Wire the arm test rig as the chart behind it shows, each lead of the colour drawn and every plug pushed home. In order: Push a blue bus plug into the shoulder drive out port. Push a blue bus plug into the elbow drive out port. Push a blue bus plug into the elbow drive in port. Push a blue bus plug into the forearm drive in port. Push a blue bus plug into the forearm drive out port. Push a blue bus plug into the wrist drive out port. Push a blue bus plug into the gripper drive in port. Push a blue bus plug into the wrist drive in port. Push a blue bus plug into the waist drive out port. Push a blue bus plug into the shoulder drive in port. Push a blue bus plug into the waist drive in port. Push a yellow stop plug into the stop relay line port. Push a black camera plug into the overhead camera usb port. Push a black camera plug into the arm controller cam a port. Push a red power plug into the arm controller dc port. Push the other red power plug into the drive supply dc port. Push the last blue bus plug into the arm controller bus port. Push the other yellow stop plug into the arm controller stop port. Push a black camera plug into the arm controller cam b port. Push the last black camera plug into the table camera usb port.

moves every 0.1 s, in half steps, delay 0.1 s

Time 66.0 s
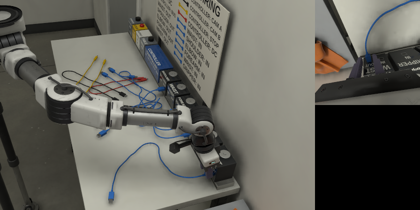C540 R546708424521597506471500596030e440642420

R406492482504560509500e422466452
R405500486504572512500e432468462
R407500487503576511500e435466469
R407500487502576508500e437470473
R408500485500576507500e435470476
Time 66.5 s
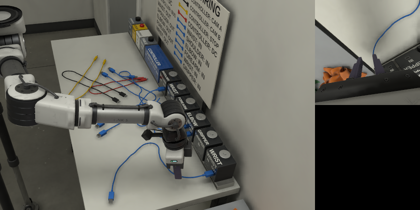C540 R525706420516599499518498598030e426635412

R408500485501576506500e437470480
R408500485500576504500e437464484
R408502485498576503500
R408500485496576502500
R410500486496574500500
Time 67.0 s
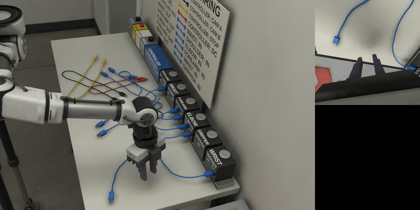C540 R500706416508599489579500562030e406626407

R408500485494574499500e441468496
R412506486492572497500e446468500
R420514488492566497500e453478499
R445528494495546497500e471498498
R470534495498524499500e488510497
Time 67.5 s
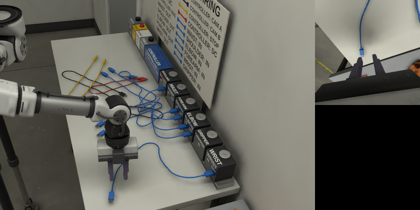C540 R480707414502598481599500511030e395621406

R489526498500510500500
hold
R500502500
hold
hold
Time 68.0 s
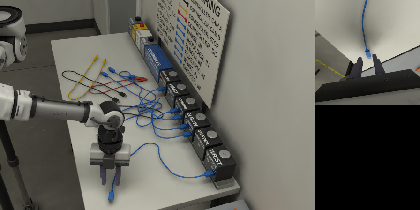C540 R476712413500598480600500499030e393622406

R502514497
R501528494
R502546489
R501552487
R500548488
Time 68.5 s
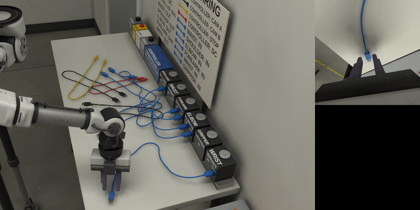C540 R476720411500598480600500499030e394627405

R500532493e508514498
R499516497500500500500
R501506498
hold
hold
R500504500500500500470
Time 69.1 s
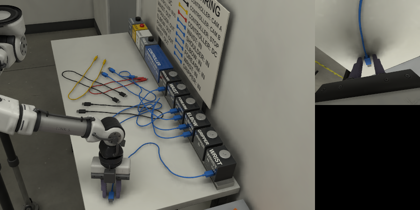C540 R476724410500598480600500499030e395629404

hold
hold
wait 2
R501504498
R502494501
R502476504
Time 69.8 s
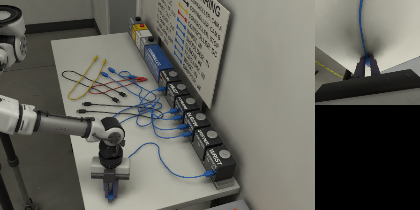C540 R476724410500598480600500499015e395629404

R509450512
R520426522500498500500
R538426533503486502500e526462511
R558444543505462503500e542476512
R567468548507442504500e549496509
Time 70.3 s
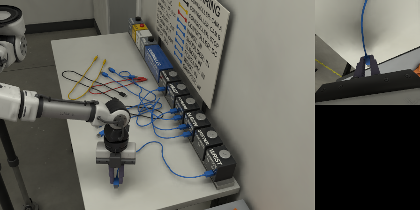C540 R483709416501598482599501510015e399622406

R567488551507432504500e546512505
R564498549508428503500e546520505
R565502547506428501500e548524506
R565502547506426499500e545524507
R565502547504426498500e544522508
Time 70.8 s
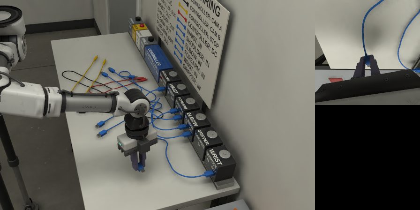C540 R500708429508599490576501566015e411626408

R563502546504426498500e543522510
R565500547502426497500e548524513
R565500547501426494500e545522514
R564502549500428493500
R563502546498428492500
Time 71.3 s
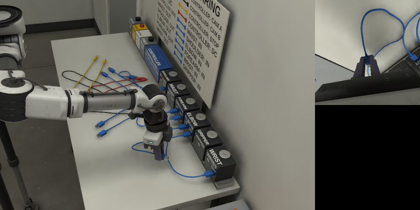C540 R516708440515599499522497598015e423632411

R565502547497426489500
R564506544497432489500e546524521
R565518543496444491500e550524526
R559528534497462493500e549524528
R545532523499480497500
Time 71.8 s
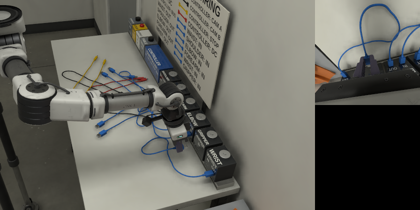C540 R532711451520598506470500595015e435639417

R527524510499494497500
R512512503
hold
hold
hold
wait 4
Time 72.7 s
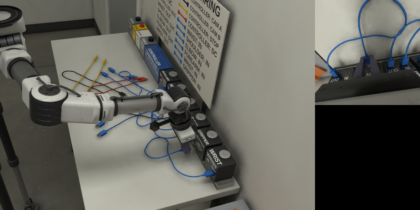C540 R535715452521597507467501595015e438641419

R498498499
hold
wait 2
R514500497502500501500
R525500494
R526500495
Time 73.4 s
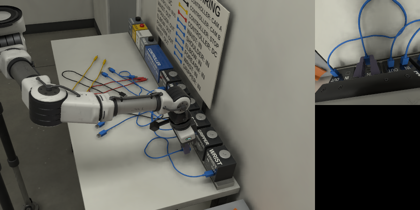C540 R537714452521597507467500595015e440642420

R521502501500502500500
R518500504
R520500505
R525500506
R525500506
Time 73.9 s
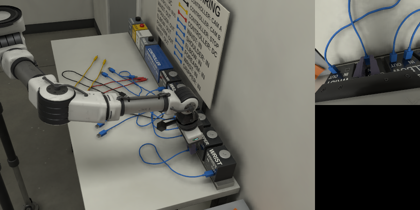C540 R541714452520598508468499595015e443643422

hold
R515502502
hold
hold
R507502500
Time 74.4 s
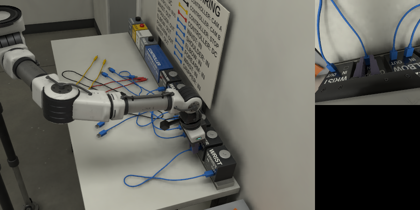C540 R542714453519598507468499595015e445644424

R501502498
R499502497
hold
hold
R501500498500500500515
hold
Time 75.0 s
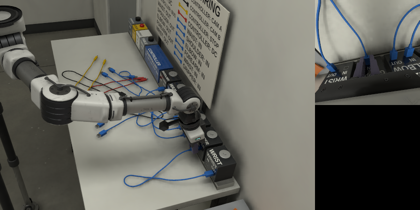C540 R542714453521598508468499595015e444644423

hold
hold
hold
hold
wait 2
R492482497e490480494
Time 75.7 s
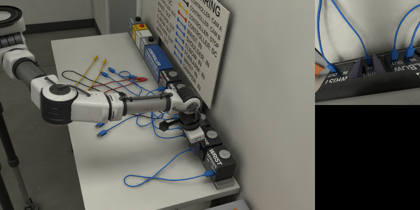C540 R542714452521598507468500595030e444644423

R482464498
R455456505
R432466522
R428480552499500502500e461470476
R437490583500500504500e487472494
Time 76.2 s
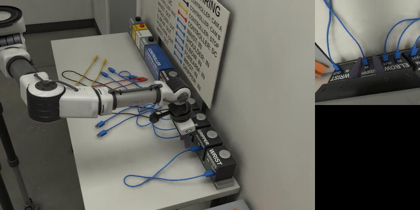C540 R531706456521597507468500595030e436636417

R445498605499500506500e507480507
R447500608e516486512
R448498607500500504500e523482519
R446498606e525486520
R448498607500500504500e533486527
